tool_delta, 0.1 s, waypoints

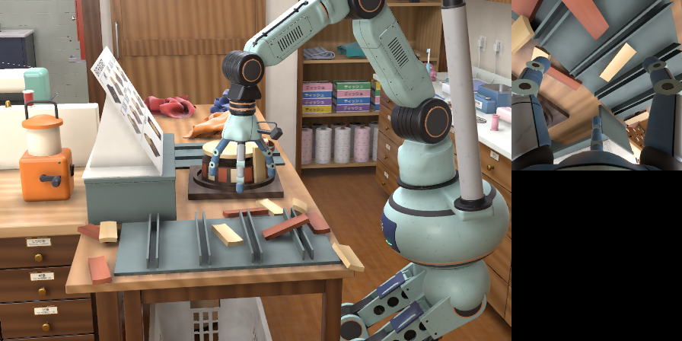R -33 489 1510, -2 100 -1, -87 -2 -49, 142, tips 0 -80 146, 69 40 147, -69 40 147. Base. Camera 633, 0 30 95, 100 0 0

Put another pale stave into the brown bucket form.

R529515578514501510500t500500500i500500500m501500500 B500500500
